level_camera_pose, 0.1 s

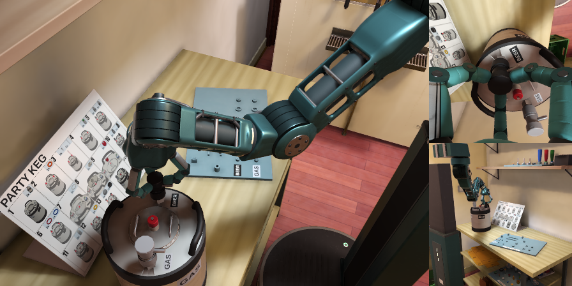R -119 618 461, 0 100 0, 48 0 -88, 30, tips 0 -24 136, 20 12 136, -19 11 136. Base. Camera 1705, 0 73 68, 100 0 0
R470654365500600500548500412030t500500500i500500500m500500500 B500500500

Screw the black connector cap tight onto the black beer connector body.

R470654365500600500544500410015t500503498i494496496m507495496
